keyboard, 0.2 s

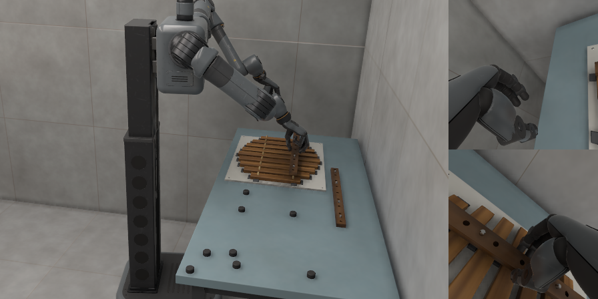R 335 749 1873, 0 100 0, 99 0 -17, 26, tips 17 25 123, 25 68 124, 6 68 125, -14 43 56. L 248 651 2210, 0 100 -1, -87 -1 -50, 40, tips 17 -18 124, 26 -75 124, 6 -75 125, -13 -40 66. Base. Camera 814, 2 38 93, 100 -4 0

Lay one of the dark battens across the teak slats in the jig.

R> f3 w1 x16 L> x1
